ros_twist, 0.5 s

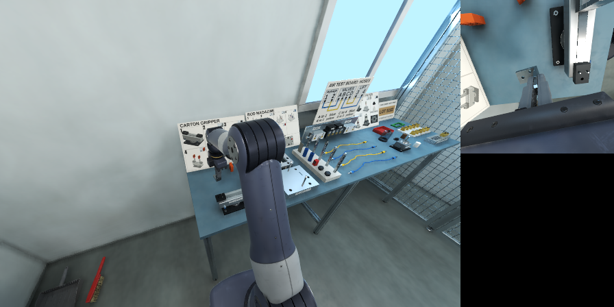R 560 74 995, 0 0 -100, -96 -28 0, 6. Base. Camera 25 135 1550, 76 -17 -62, -22 -98 0

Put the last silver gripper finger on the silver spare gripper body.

twist: {linear: {x: -0.121, y: -0.013, z: 0.064}, angular: {x: 0.01, y: 0.00, z: 1.98}}
gripper: {position: 0.000}
cmd_vel: {linear: {x: 0.000, y: 0.000}, angular: {z: 0.000}}
